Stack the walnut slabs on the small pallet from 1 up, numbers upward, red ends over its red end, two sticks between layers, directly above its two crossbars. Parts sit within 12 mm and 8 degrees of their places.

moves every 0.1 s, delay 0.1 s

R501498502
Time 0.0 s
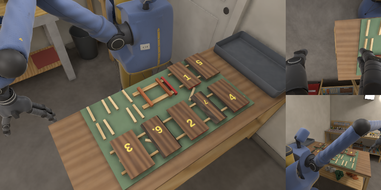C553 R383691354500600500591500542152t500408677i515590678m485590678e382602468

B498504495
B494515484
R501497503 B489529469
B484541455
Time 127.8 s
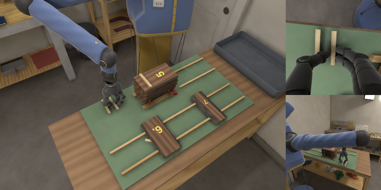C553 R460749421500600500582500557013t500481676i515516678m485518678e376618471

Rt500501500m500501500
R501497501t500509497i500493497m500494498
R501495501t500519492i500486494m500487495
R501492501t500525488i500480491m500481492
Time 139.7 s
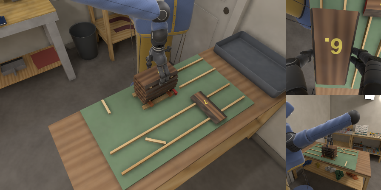C553 R521709443501600499555499416113t500429677i515564678m485564678e417589450

R501488501t500498500i500503500m500503500
R501479502t500497500i500504500m500504500
R501475502t500493500i500510500m500510500e494487510
R501478502t500495500e496481512
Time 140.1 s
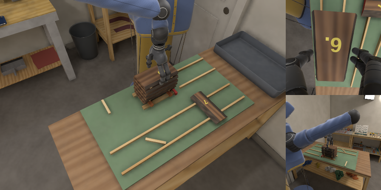C553 R521704443501600499555499416119t500426677i515568678m485567679e416587451

R501485501t500498500e498486509
Rt500501500e499496503
hold
Rt500501500
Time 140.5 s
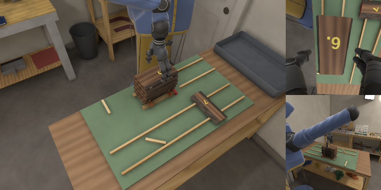C553 R521698443501600499555499416132t500421677i515576678m485576679e416581455

hold
hold
R501496499500498500500t500509500i500492500m500493500
R501494494500494500500t500512500i500488500m500489500
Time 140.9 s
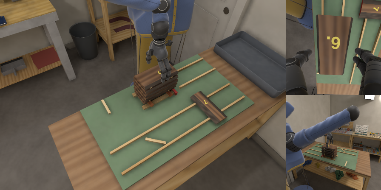C553 R521698442501600499555499417128t500424677i515574678m485574679e416581455

R501493483500485500500i500488500m500489500
R500493473500476500500t500506500i500488500m500489500e501496502
R500495464500469500500t500504500i500488500m500489500e506489503
R500497459499464500500t500505500i500488500m500489500e509491501
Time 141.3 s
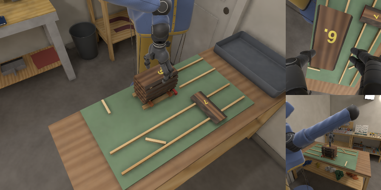C553 R520696431502600500579499439102t500435677i515558678m485560679e418578455

R500499458499462501500t500507500i500488500m500489500e510497496
R499501457499461501500t500509500i500488500m500489500e512500494
R500507456499461500500t500509500i500488500m500488500e514502492
R500514457499461500500t500509500i500488500m500488500e516506489
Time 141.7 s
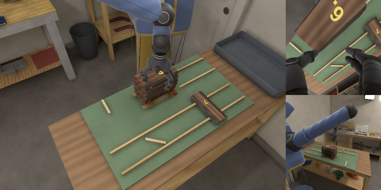C553 R520697415501600501599499484081t500443677i515545678m485548679e422577454

R499523457499461500500t500509500i500488500m500488500e518510485
R499532456499461500500t500512500i500495500m500489500e522514482
R500537455498460500500t500512500i500495500m500494500e524516481
R500539455498460500500t500512500m500496500e527518481
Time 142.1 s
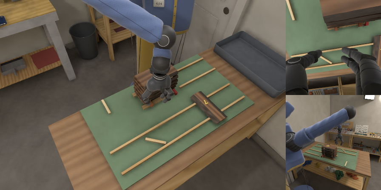C553 R520711393501600502588499548053t500458677i515534678m485533679e433581446

R500539455498460500500t500501500m500497500e529518481
R500539455498460500500t500505499i500494499m500494499
R500537457498462500500t500505500i500499500m500500499e523531479
R500535462498465500500t500508499i500496499m500496499e512544478
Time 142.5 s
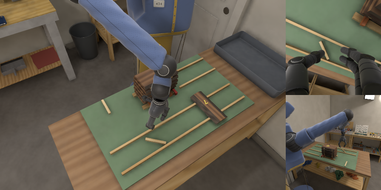C553 R520726375500600501553499585044t500463676i515530678m485529678e443587441

R499530472498474500500t500502500i500502500m500502500e503546481
R500523483498484500500e500537487
R501513493499492500500e498527492
R502505499499497500500e496520495
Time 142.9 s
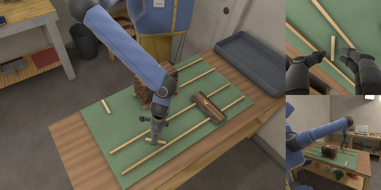C553 R519738364500600501522499598040t500467676i515530678m485530678e446602434

R502500502e497512497
hold
R501499501
hold
Rt500501500i500499500m500499500
R502505501t500504500i500496500m500496500
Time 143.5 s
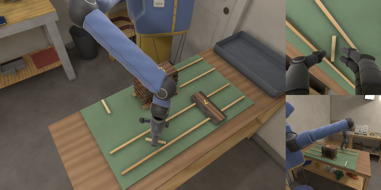C553 R519739364500600500521500598041t500467676i515531678m485531678e445607432

R502513500e502517495
R502520500t500504500i500496500m500496500e499529493
R501521500t500504500i500496500m500496500e499529493
R500517501t500504500i500496500m500496500
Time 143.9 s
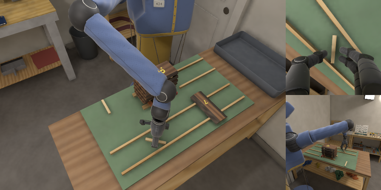C553 R520744363500600500521500598033t500471676i515527678m485527678e445612431

R501510501t500504500i500496500m500496500
R502504502t500504500i500496500m500496500
Rt500504500i500496500m500496500
Rt500504500i500496500m500496500
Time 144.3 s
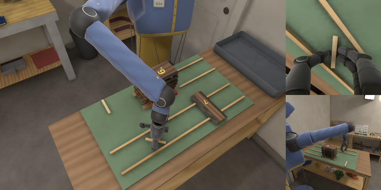C553 R520750363500600500521500598024t500476676i515522678m485522678e444617430

Rt500504500i500496500m500496500
Rt500504500i500496500m500496500
Rt500504500i500496500m500496500
Rt500504500i500496500m500496500
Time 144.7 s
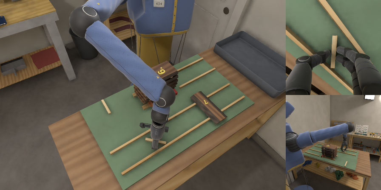C553 R520750363500600500521500598015t500480676i515518678m485518678e444617430

Rt500499500i500496500m500496500
R500498502t500505498i500497499m500496499
R500496501t500515494i500490496m500490496
R501492501t500524488i500484492m500484492
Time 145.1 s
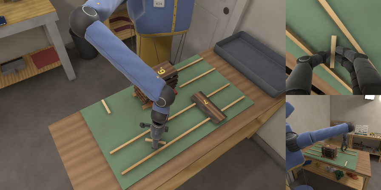C553 R520749363500600500521500598010t500482676i515515678m485515678e444617430

R501489502500501501500t500524488i500482492m500482492
R500483506500502501500t500524489i500482492m500481492
R499474511500503500500t500523489
R497463520500506500500
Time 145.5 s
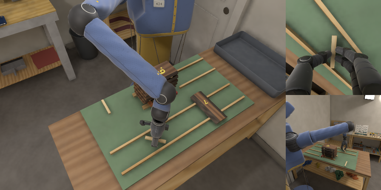C553 R519744365500600500523500597008t500484675i515514677m485514677e444615431

R495457530500510500500e480474513
R494453537500512500500e477468517
R493450542501513500500e474471519
R493450543501514500500e475475519
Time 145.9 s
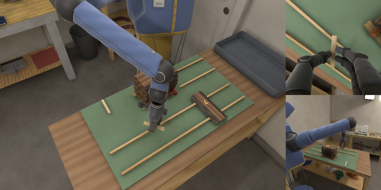C553 R516723380500600499539501592008t500484675i515514677m485514678e431600439

R493450543501514500500
R493451545501515500500
R492455546501515500500
R492464550502516501500e476486519
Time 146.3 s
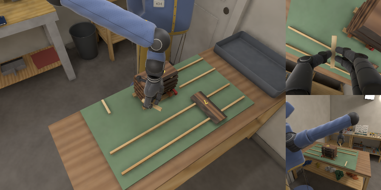C553 R513706396501600498555501583008t500484675i515514677m485514678e421592446

R491473555502518501500e475488520
R491483558501519500500e474494519
R490492559501519500500e473500517
R491499552502517500500e481494516
